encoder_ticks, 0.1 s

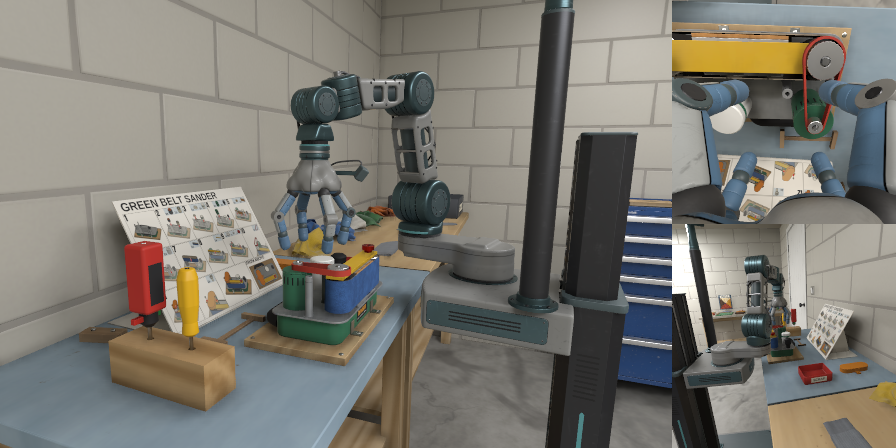R joints 9 -79 7 99 0 74 18, 342 311 193, 0 0 -100, 61 79 0, 102, tips 0 -61 157, 60 0 157, 0 60 157, -60 0 157. Torso joints 574. Base. Camera -92 1059 370, 45 -88 -17, -89 -46 1
2145,1149,2132,3174,2044,2885,2255,102,0,-61,157,60,0,157,0,60,157,-60,0,157,574,0,0,2048

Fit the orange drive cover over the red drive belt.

2219,1156,2087,3230,2045,2875,2173,104,0,-61,157,62,0,157,0,62,157,-61,0,157,574,0,0,2048
